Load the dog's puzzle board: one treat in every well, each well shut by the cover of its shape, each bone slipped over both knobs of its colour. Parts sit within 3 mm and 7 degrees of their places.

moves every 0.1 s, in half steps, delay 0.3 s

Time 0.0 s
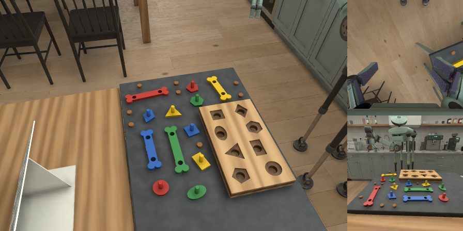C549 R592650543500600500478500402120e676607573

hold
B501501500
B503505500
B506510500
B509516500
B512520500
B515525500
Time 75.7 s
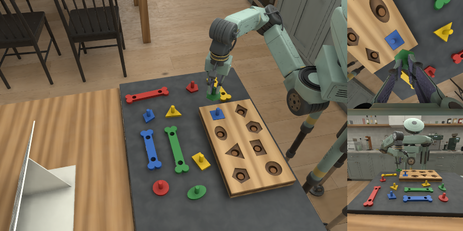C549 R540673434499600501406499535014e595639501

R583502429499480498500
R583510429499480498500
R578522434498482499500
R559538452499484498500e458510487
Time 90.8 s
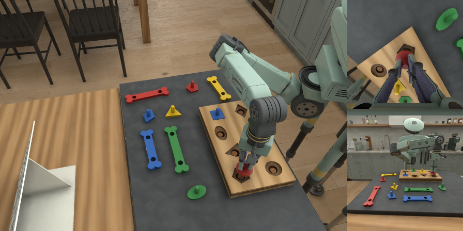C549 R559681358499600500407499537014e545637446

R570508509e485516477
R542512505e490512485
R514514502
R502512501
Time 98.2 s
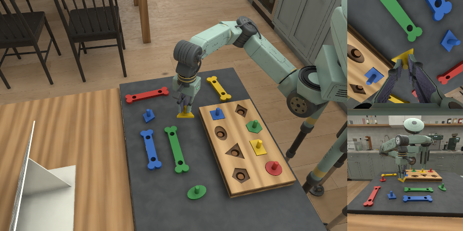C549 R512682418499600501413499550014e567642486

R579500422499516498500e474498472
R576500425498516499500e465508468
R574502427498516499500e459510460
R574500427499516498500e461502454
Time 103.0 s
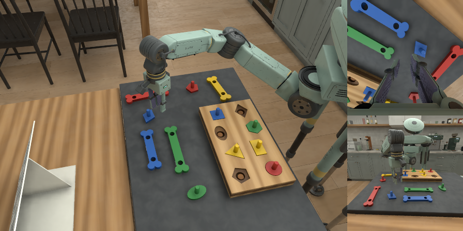C549 R482679422501600500431501572027e553646471

R488522505
R498508499
hold
hold
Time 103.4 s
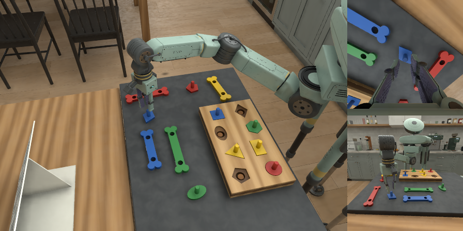C549 R473686428501600500431501572027e549650468

hold
R499514498
R499526498
R500532500
R501530502
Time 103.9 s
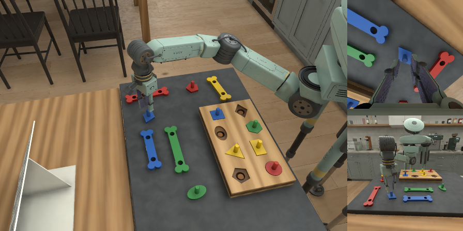C549 R473687428500600500430500572027e550650468

R500522500
R500512500
R500504500
hold
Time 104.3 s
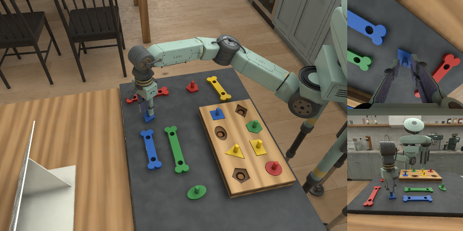C549 R473693428500600500430500572027e550653470

R500500500500500500481
hold
hold
hold
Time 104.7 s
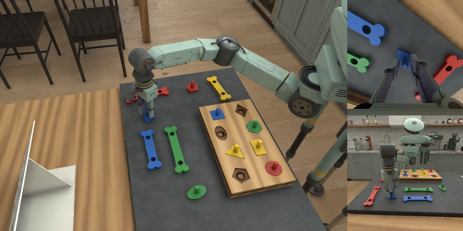C549 R472695428500600500430500572027e549654470

hold
hold
R500496500
R502472501500498500500
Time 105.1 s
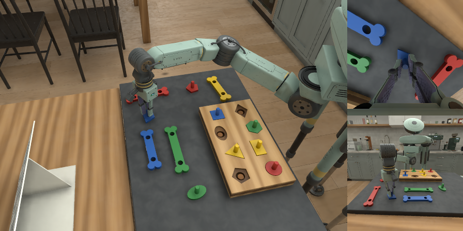C549 R473695428500600500430500572014e549654470

R504444499500494500500
R521420499500490500500
R542412499500488500500
R570428500500488500500
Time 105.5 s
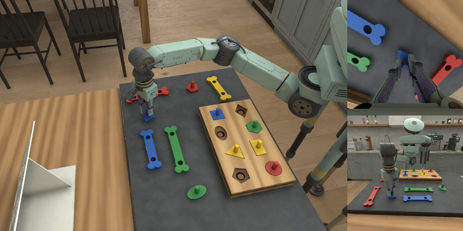C549 R473692428500600500430500571014e550653470

R593458500500488500500
R606482500501488498500
R610494499499488496500
R610500499499486496500e551510557
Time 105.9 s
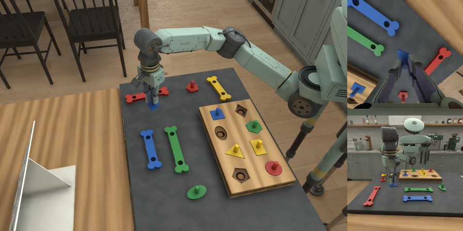C549 R481676427499600500424499566014e554644472

R612500501499486498500e562496554
R613502502499488498500e572480548
R612502499499488498500e568486541
R610502499499488498500
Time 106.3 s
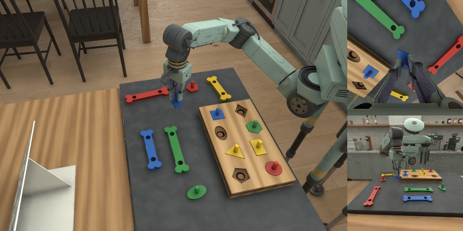C549 R505673427499600501418499558014e566643485

R610500499499488496500
R610500499499486496500
R612502499501486498500
R612510499501488498500
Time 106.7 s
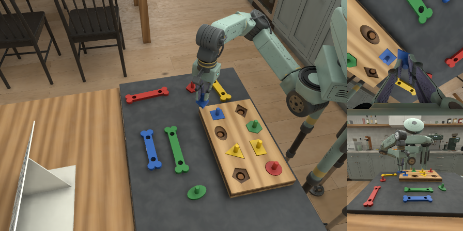C549 R529673427498600500413499550014e582641496

R606518500499488498500
R581536499499488496500e556506523
R554550500499490496500e552500516
R525542499
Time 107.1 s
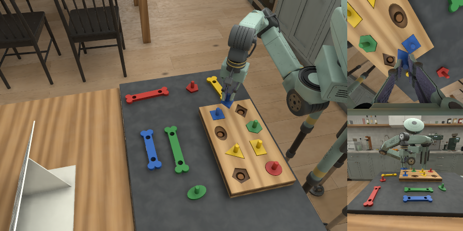C549 R553674427498600501409498541014e593643502

R506526500
R500512500
R500506500
hold
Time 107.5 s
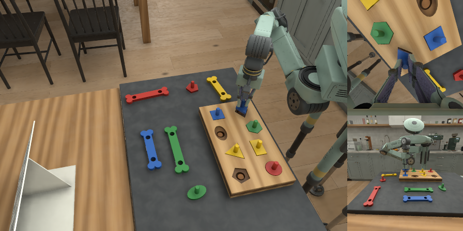C549 R566682427500600500406500535014e603645506

hold
hold
R500506500500498500500
R501514498500496500500
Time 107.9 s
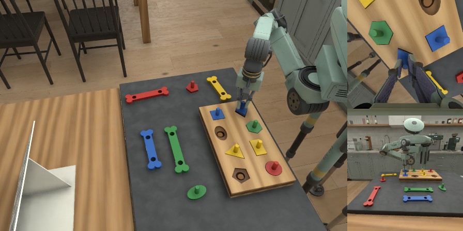C549 R566684427500600500406500535014e603646506

R499516498
R498514499
R500508500
hold
hold
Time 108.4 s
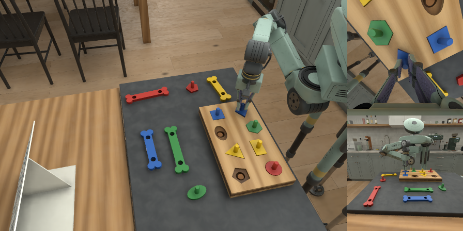C549 R566687427500600500406500533014e602647507

R500502500500500500510
hold
hold
hold
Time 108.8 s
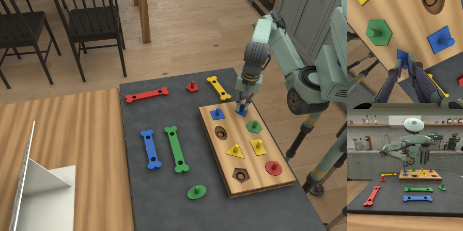C549 R566687427500600500406500533014e602647507

hold
hold
R499486502
R496462505
R478454521500500500503
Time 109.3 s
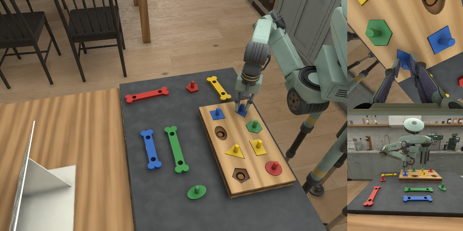C549 R566688427500600500406500533024e602648507

R451466545e516490500
R428480566e526490503
R422492572e518496503
R422498572e517486498
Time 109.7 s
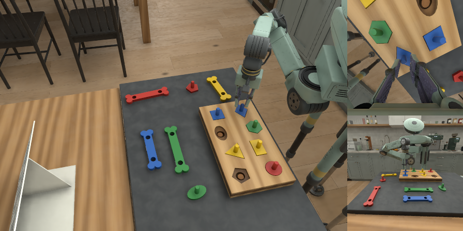C549 R564681429500600500406500533025e602646506

R420500574e507488498
R420500572e490502499
R420502572
R420506572
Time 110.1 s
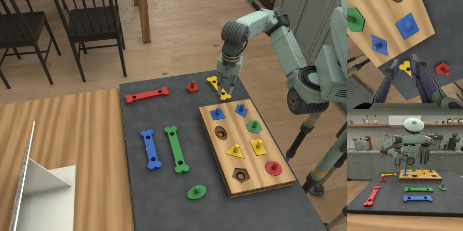C549 R548679444501600499406501533027e607644507

R422512572
R434524561e480506497
R451540545e495490495
R470538527e501494498
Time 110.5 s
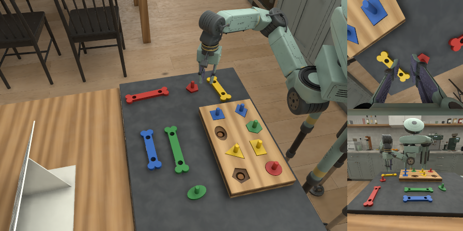C549 R531679460501600499406501533027e602646506

R487524511
R496512501
hold
hold
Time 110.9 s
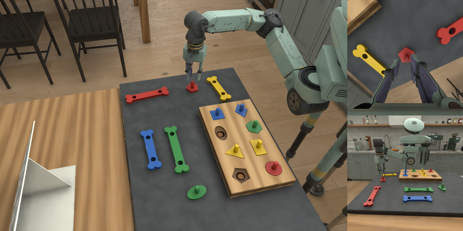C549 R520685470501600500406501533027e599646505

hold
R500514500
R500526500
R500534500
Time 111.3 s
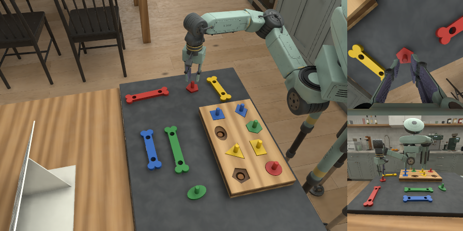C549 R519687470501600500406500533027e599646506

R500530500
R500522500
R500512500
hold
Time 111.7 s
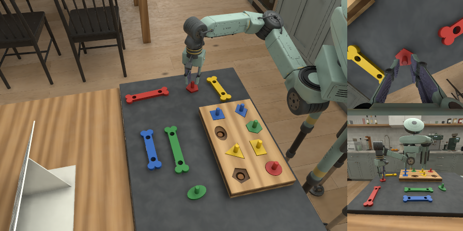C549 R519691470500600500406500533027e600648506

hold
R500500500500500500480
hold
hold
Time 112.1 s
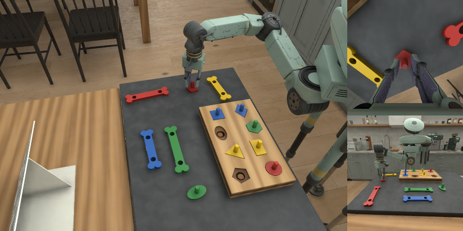C549 R519695470500600500406500533027e600650507

hold
hold
hold
R500494500
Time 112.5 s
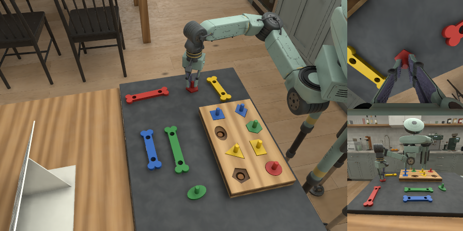C549 R519695470500600500406500533014e600650507

R501470498
R502442494500498500500
R506420479
R513412460500498500500
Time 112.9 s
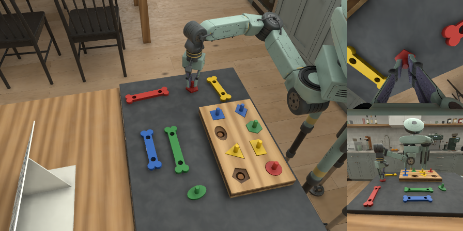C549 R519694470500600500406500533014e600650507

R521430431500496500500
R527460410
R530482396500498500500
R533494393500498500500
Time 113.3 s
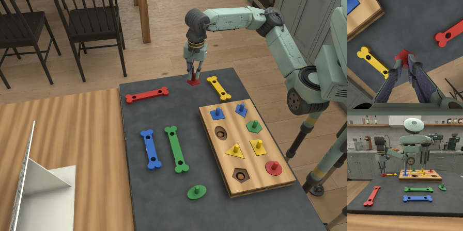C549 R521679465500600500405500532014e599642504

R533502395498496499500
R531502392e450500478
R532502390498498499500e443500472
R531502394e439500467
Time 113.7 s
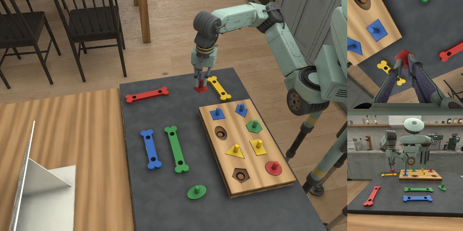C549 R527673444499600501405499530014e595635499

R533500393498496499500e432504461
R531500392e433496451
R531500394498498499500e428500443
R533500393e429498435
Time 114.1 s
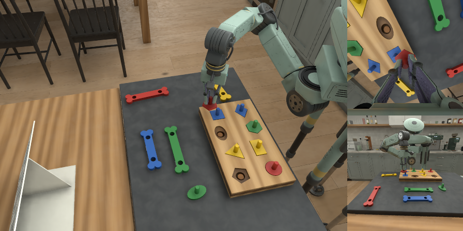C549 R534673420500600501404499528014e583634493

R531502394500496500500e426504428
R531500394e431502419
R531500392498498499500e429510410
R533502393498498499500e442500408
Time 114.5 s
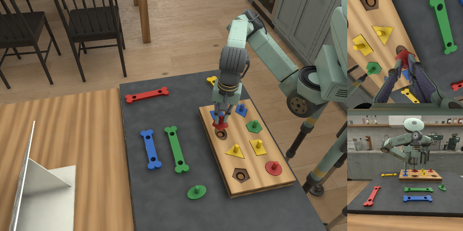C549 R541673397500600500403500526014e568633480

R533508393498496499500e448504403
R530518398e453514404
R521538421498498499500e464520428
R514550450498498499500
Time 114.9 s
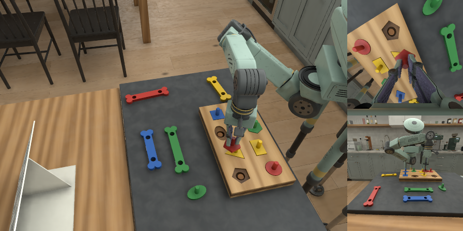C549 R548673373500600501403500524013e553633461

R506540479
R502524494
R500512500
R499506502
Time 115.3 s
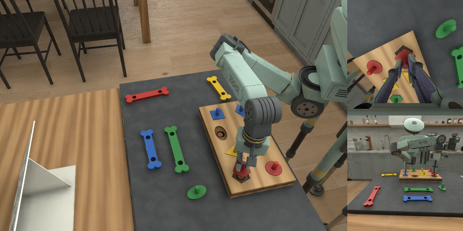C549 R554681356500600501402500522013e545636444

hold
hold
hold
R499506502
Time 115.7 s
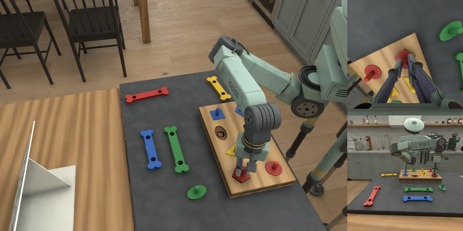C549 R554684355500600500402500522013e545638444

R499514502500502500500
R499516502
R500516500
hold
hold
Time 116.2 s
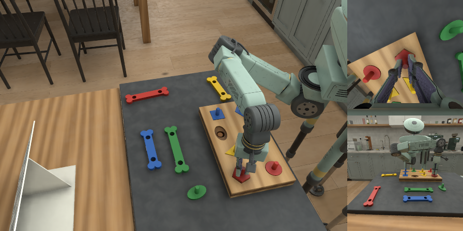C549 R554686356500600500403500523013e545638444

R500502500500500500510
hold
R500502500
hold
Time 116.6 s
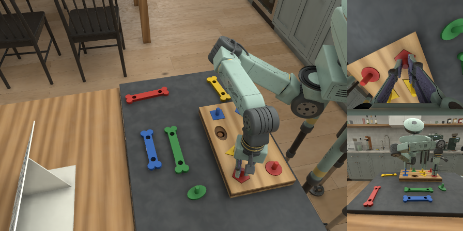C549 R554687356500600500403500523014e544639445

R500496500
R496474499500502500500
R488454497500506500500
R456458486500516500500
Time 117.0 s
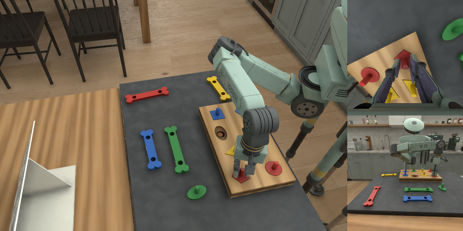C549 R554688356500600500403500523024e544639445

R422472475500526500503
R405486470500530500500
R401496469499532502500
R401508469501532502500
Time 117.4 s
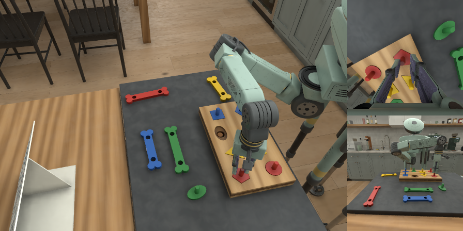C549 R550681354500600500404500529024e545636443

R405520470501530502500
R430534477499524502500
R454542486499518502500
R477532494499510502500
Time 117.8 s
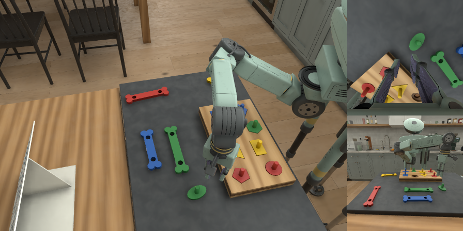C549 R528679348501600500414500550027e544636434

R492516498
R500504500
hold
hold
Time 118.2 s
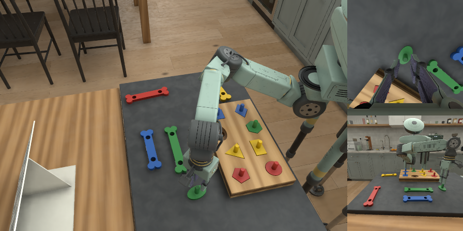C549 R517686344501600501421500562027e542639429

hold
R500514500
R500526500
R500534500
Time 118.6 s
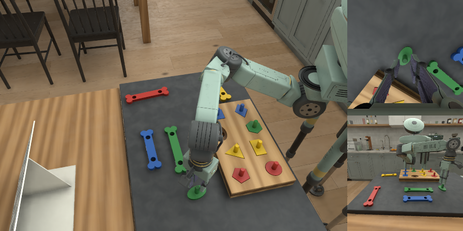C549 R517687344500600500421500562027e542639430

R500532500
R500522500
R500510500
hold
